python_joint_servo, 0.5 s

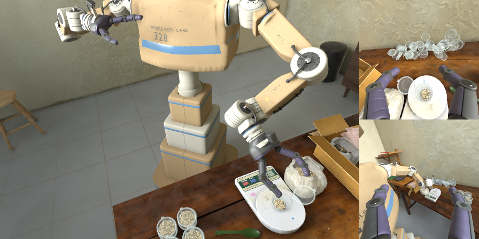R joints 50 65 -28 142 -28 21 -161, 274 -86 1213, 6 100 -7, 97 -7 -22, 126, tips 0 -74 146, 0 74 147. L joints 65 50 -111 100 60 -102 155, 468 501 900, 48 76 -45, 80 -59 -14, 86, tips 0 51 146, 0 -51 146. Torso joints 496. Camera 897 426 1458, -66 -38 -65, -42 90 -10
right.servo_j([0.873, 1.141, -0.494, 2.483, -0.497, 0.361, -2.807])
right.gripper.move(0.126)
right.move_thumb(0.000, -0.074, 0.146)
right.move_index(0.000, 0.074, 0.147)
left.servo_j([1.136, 0.878, -1.939, 1.745, 1.052, -1.778, 2.709])
left.gripper.move(0.086)
left.move_thumb(0.000, 0.051, 0.146)
left.move_index(0.000, -0.051, 0.146)
torso.move(0.496)

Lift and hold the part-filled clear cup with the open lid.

right.servo_j([0.873, 1.141, -0.494, 2.483, -0.496, 0.361, -2.808])
left.servo_j([0.882, 0.591, -1.613, 1.286, 1.127, -1.865, 2.732])
